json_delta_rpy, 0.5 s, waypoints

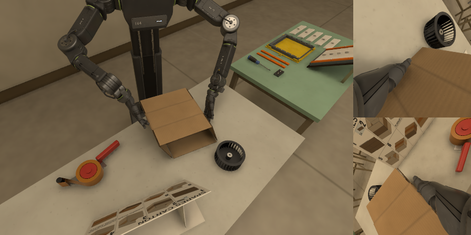R 625 -115 234, 9 95 -30, 43 -31 -85, 13, tips 46 87 63, 22 118 84, 5 107 103, -16 104 96, -34 104 70. L 591 161 87, 34 -92 -22, -34 -34 88, 24, tips 47 -87 63, 22 -118 84, 2 -129 85, -16 -122 81, -33 -103 72. Base. Camera 1189 -192 893, -59 21 -78, 29 96 4

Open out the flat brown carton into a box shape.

{"right": {"position": {"x": -9.0, "y": 69.1, "z": 7.9}, "rotation": {"roll": 2.3, "pitch": 1.0, "yaw": 0.7}, "grip": 0.23, "thumb": {"thumb_x": 0.4, "thumb_y": 0.3, "thumb_z": 0.7}, "index": {"index_x": 0.3, "index_y": 2.1, "index_z": -3.0}, "middle": {"middle_x": -4.9, "middle_y": 10.9, "middle_z": -7.0}, "ring": {"ring_x": 0.9, "ring_y": 16.5, "ring_z": -13.2}, "little": {"little_x": -0.3, "little_y": -0.7, "little_z": 0.2}}, "left": {"position": {"x": 2.0, "y": -39.3, "z": 8.0}, "rotation": {"roll": -24.7, "pitch": -2.8, "yaw": -0.5}, "grip": 0.21, "thumb": {"thumb_x": 0.1, "thumb_y": 0.0, "thumb_z": 0.0}, "index": {"index_x": 0.4, "index_y": -2.4, "index_z": -3.2}, "middle": {"middle_x": -2.6, "middle_y": 14.4, "middle_z": 12.8}, "ring": {"ring_x": -6.7, "ring_y": 15.1, "ring_z": 12.9}}, "base": {"forward": 0.0, "left": -0.3, "turn_left": -0.1}}
